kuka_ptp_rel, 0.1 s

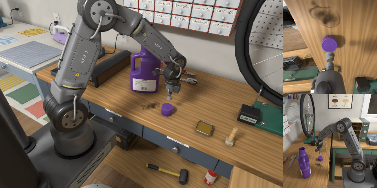R joints 19 22 -15 110 8 48 -131, 432 -234 89, 0 0 -100, 100 4 0, 40. Torso joints 507. Base. Camera -206 -439 610, 70 39 -60, 50 -86 2

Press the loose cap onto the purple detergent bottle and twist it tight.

PTP_REL {A1 0.29, A2 1.07, A3 0.34, A4 0.53, A5 0.39, A6 -1.61, A7 -0.33}
